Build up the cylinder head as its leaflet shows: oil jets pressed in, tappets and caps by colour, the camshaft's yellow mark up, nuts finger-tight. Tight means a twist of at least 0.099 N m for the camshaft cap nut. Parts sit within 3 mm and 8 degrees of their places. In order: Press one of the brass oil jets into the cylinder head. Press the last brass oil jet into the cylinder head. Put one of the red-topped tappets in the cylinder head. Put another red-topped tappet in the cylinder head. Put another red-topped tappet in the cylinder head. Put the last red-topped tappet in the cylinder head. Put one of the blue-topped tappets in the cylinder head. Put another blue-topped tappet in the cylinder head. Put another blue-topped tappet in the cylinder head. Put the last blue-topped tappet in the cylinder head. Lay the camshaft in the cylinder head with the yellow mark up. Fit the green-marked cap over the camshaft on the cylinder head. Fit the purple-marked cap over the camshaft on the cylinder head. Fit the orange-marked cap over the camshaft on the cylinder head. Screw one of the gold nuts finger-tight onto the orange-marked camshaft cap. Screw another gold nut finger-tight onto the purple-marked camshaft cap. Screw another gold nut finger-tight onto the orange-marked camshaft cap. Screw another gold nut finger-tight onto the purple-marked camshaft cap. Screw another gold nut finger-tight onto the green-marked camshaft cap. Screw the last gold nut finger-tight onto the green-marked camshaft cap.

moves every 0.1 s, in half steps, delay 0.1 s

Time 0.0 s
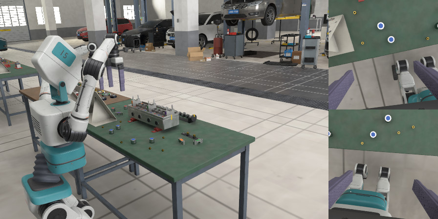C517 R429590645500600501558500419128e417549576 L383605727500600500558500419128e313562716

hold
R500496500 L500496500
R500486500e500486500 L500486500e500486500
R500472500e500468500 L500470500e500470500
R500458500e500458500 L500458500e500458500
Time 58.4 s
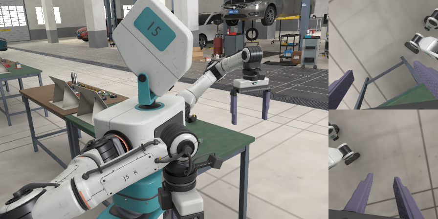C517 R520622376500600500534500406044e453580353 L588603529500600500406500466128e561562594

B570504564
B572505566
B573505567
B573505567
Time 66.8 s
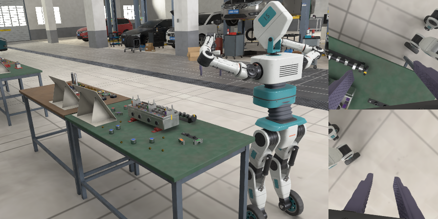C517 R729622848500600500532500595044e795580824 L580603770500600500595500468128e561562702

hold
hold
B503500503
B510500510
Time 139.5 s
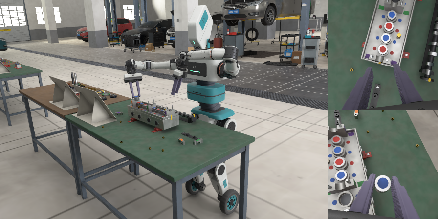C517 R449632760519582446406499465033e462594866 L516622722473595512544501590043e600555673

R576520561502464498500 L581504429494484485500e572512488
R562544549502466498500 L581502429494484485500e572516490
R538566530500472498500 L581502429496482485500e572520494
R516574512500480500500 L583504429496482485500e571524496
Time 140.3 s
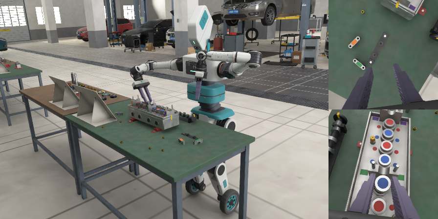C517 R464649773536582455423499436033e466597873 L551623691490599502519500598043e632566671

L576502432498484486500
L571502440498486488500
L553502457497492492500
L530502472
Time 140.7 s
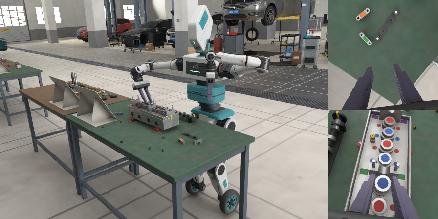C517 R465650773536582455423499436033e466597873 L567623678498600500509500600043e642573672

L514500486
Le502494502
hold
hold
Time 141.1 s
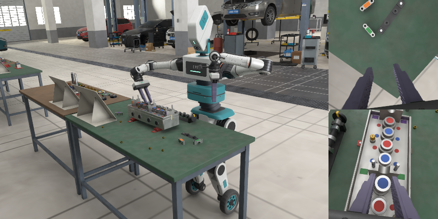C517 R464650773536582455423499436033e466597873 L569623675499600499508501600043e643573673

hold
R502504500
R502508500500500498500
R500510500
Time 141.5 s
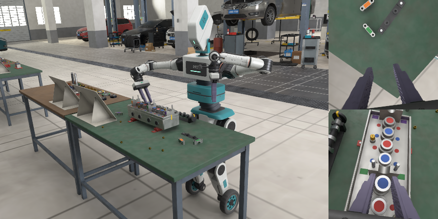C517 R465651773536582455423500436033e466597873 L569623675499600499508501600043e643573673

R500510500
R500510500
R500510500
R500510500
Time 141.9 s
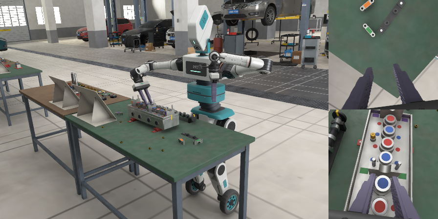C517 R465653773537582455423500437033e466598873 L569623675499600499508501600043e643573673

R500510500
R500510500
R500510500
R500510500
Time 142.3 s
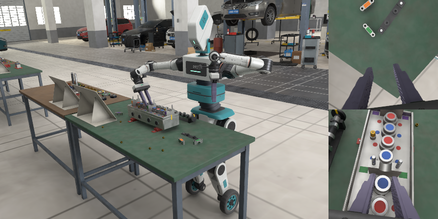C517 R465655773537582455423500436033e466598873 L569623675499600499508501600043e643573673

R500510500
R500510500
R500512500
R500516500
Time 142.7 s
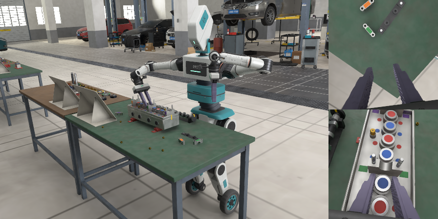C517 R465656773537581455423500436033e466599873 L570623676499600499508501600043e643573673

R500500500
hold
hold
hold
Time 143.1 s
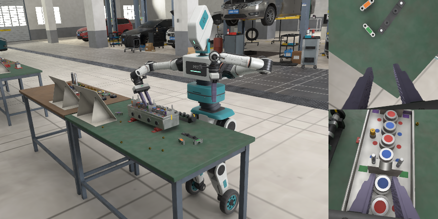C517 R465656773537582455423500436033e466599873 L569623675499600499508501600043e643573673

hold
hold
R500502500500500500512
hold
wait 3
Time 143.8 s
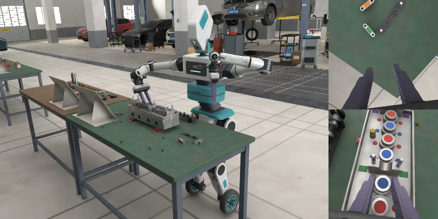C517 R465656773537582455423500437045e466599873 L569623675499600499508501600043e643573673

hold
R500494500
R500480500
R500460500502498500500
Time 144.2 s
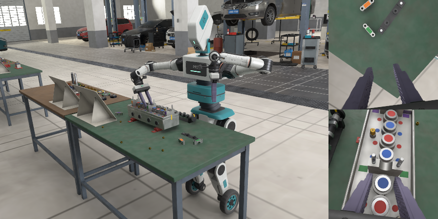C517 R465656773537582455423500436045e466598873 L569623675499600499508501600043e643573673

R500438500504498503500
R500422502505496505505
R497416504512490512500
R497422504516486514500
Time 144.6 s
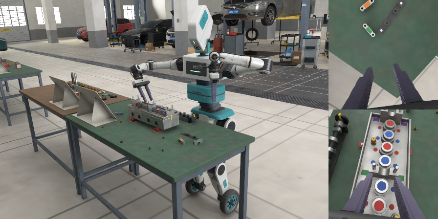C517 R465641773535584459424500435047e464595870 L569623675499600499508501600043e643573673

R502430502516486514500
R506444503513490510500
R512468500
R515488496e497486495
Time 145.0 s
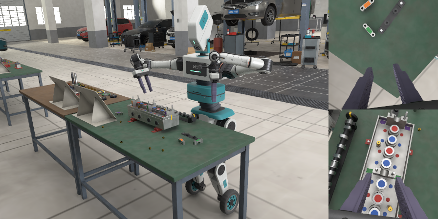C517 R466627774530591471430501428050e460592862 L569623675499600499508501600043e643573673

Re500492498
R502500498
hold
hold
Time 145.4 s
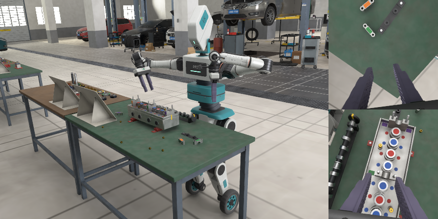C517 R467627773530591471430501428050e460591862 L569623675499600499508501600043e643573673

B497500500
B486500500
B471500500
B459500500
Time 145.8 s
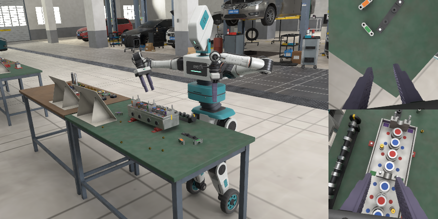C517 R471627776531591472430501428050e465591865 L573623679500600499508501600043e647573677

B455500500
R502500500500500502500 B463500500
B479500500
R494502497 B494500496
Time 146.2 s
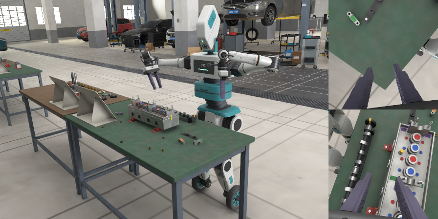C517 R484626788529591471430500428050e477591876 L587623690499600499509501600043e659573687

B501500484
B502500467
L500498502 B501500452
R501500504 L498498502 B500500441
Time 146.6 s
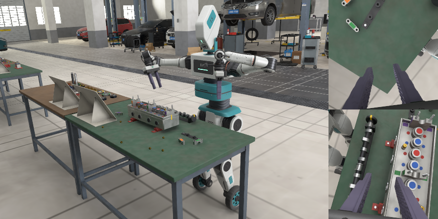C517 R482626797527591469424500435050e483591886 L575623691499600499517501598043e648573681

R500500502 B500500435
B500500434
B500500439
B499500449
